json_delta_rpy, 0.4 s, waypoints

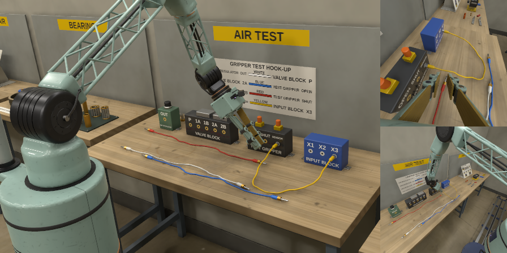R 875 -122 97, 9 -58 -81, -99 -15 -1, 25. Base. Camera -595 -1039 909, 70 60 -38, 62 -78 -10

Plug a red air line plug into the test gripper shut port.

{"arm": {"position": {"x": -6.4, "y": 13.8, "z": -17.4}, "rotation": {"roll": -0.3, "pitch": 0.2, "yaw": -12.8}}, "base": {"forward": 0.0, "left": 0.1, "turn_left": 0.0}}
